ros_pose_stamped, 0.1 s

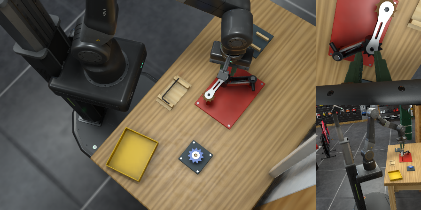R 484 19 142, 0 0 -100, -100 1 0, 18. Camera 494 -456 1109, -18 31 -94, 96 28 -9
pose: {position: {x: 0.4838, y: 0.0192, z: 0.1419}, orientation: {x: 0.703, y: -0.711, z: -0.001, w: 0.001}}
gripper: {position: 0.0183}

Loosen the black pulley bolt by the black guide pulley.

pose: {position: {x: 0.4837, y: 0.0196, z: 0.1403}, orientation: {x: 0.518, y: -0.855, z: -0.001, w: 0.001}}
